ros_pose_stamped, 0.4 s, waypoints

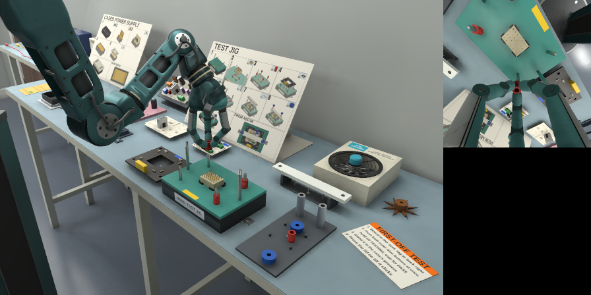R 358 233 124, 0 -1 -100, -91 41 -1, 10, tips 0 -13 151, 11 6 151, -12 7 151. Base. Camera 427 -644 567, -4 88 -46, 100 4 -1
pose: {position: {x: 0.3583, y: 0.2332, z: 0.1243}, orientation: {x: 0.542, y: -0.840, z: 0.005, w: 0.002}}
gripper: {position: 0.0100}
thumb: {thumb_x: 0.0000, thumb_y: -0.0132, thumb_z: 0.1512}
index: {index_x: 0.0110, index_y: 0.0063, index_z: 0.1510}
middle: {middle_x: -0.0121, middle_y: 0.0070, middle_z: 0.1509}
base: {forward: 0.0000, left: 0.0000, turn_left: 0.000}

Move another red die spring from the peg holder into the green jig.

pose: {position: {x: 0.3576, y: 0.2345, z: 0.1204}, orientation: {x: 0.546, y: -0.838, z: -0.001, w: 0.003}}
gripper: {position: 0.0000}
thumb: {thumb_x: 0.0000, thumb_y: -0.0028, thumb_z: 0.1458}
index: {index_x: -0.0009, index_y: -0.0026, index_z: 0.1432}
middle: {middle_x: -0.0002, middle_y: -0.0020, middle_z: 0.1430}
base: {forward: -0.0001, left: 0.0000, turn_left: 0.000}
